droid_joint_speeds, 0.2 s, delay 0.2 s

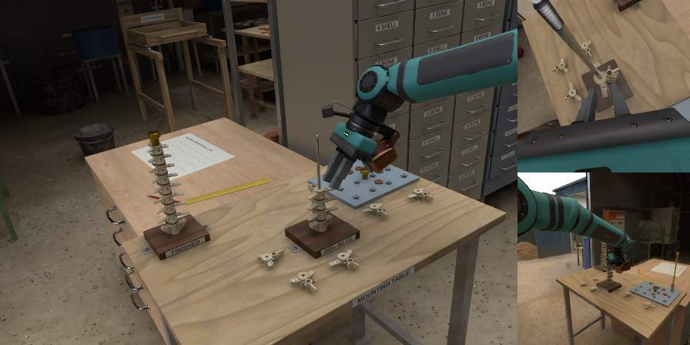R joints 9 12 97 35 61 99, 825 -11 143, 30 45 -84, 84 -55 0, 26. Camera 338 740 605, 62 -66 -43, -76 -65 -10

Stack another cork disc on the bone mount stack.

[0.20, 0.30, -0.34, -0.11, 0.79, -1.13, 0.68]
